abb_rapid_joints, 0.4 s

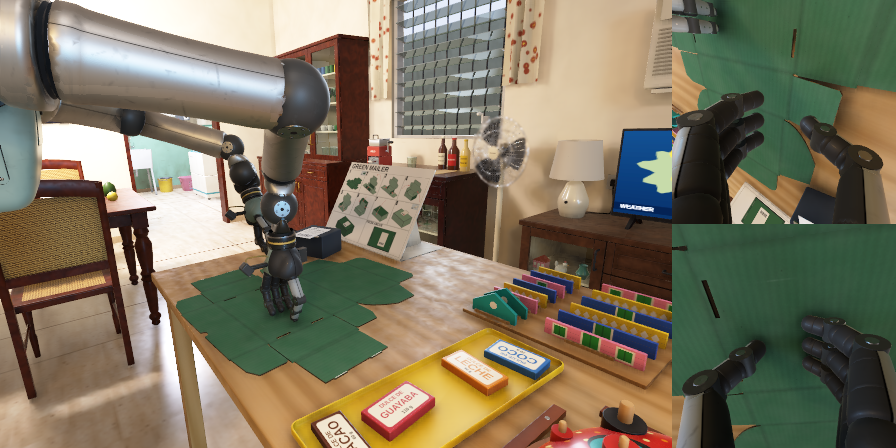R joints 82 13 -111 85 -67 -6 69, 503 -43 20, 0 -1 -100, -7 100 -1, 35, tips 0 -27 144, 23 25 145, 0 25 145, -23 26 145. L joints 80 48 -100 85 -49 18 45, 584 187 87, 6 -52 -85, -8 85 -53, 35, tips 0 25 144, 23 -28 147, 0 -27 146, -23 -27 146. Torso joints 767. Base. Camera 152 -751 411, 55 80 -25, 82 -58 -4
T_ROB_R: MoveAbsJ [82.3,13.0,-111.0,85.2,-66.9,-5.9,68.8], vmax, fine, tool0;
T_ROB_R: g_MoveTo 35.1;
T_ROB_R: Set_thumb [0.0,-27.3,144.1];
T_ROB_R: Set_index [23.0,25.4,145.4];
T_ROB_R: Set_middle [0.0,25.5,145.4];
T_ROB_R: Set_ring [-23.0,25.6,145.4];
T_ROB_L: MoveAbsJ [79.5,47.7,-100.0,84.6,-49.4,17.6,44.6], vmax, fine, tool0;
T_ROB_L: g_MoveTo 35.0;
T_ROB_L: Set_thumb [0.0,25.3,144.2];
T_ROB_L: Set_index [23.0,-27.8,146.7];
T_ROB_L: Set_middle [0.0,-27.4,146.2];
T_ROB_L: Set_ring [-23.0,-27.4,146.2];
Set_torso [766.8];
Set_base [0.0,0.0,0.0];

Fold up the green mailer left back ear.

T_ROB_R: MoveAbsJ [81.6,12.9,-111.4,84.6,-66.1,-5.9,68.2], vmax, fine, tool0;
T_ROB_R: g_MoveTo 38.5;
T_ROB_R: Set_thumb [0.0,-28.6,144.9];
T_ROB_R: Set_index [23.0,27.6,147.0];
T_ROB_R: Set_middle [0.0,27.6,146.2];
T_ROB_R: Set_ring [-23.0,27.7,146.2];
T_ROB_L: MoveAbsJ [79.4,46.0,-102.8,81.1,-52.4,14.4,42.2], vmax, fine, tool0;
T_ROB_L: g_MoveTo 39.4;
T_ROB_L: Set_thumb [0.0,28.8,144.8];
T_ROB_L: Set_index [23.0,-27.5,146.8];
T_ROB_L: Set_middle [0.0,-27.9,145.9];
T_ROB_L: Set_ring [-23.0,-27.9,145.9];
Set_base [0.0,0.1,0.0];
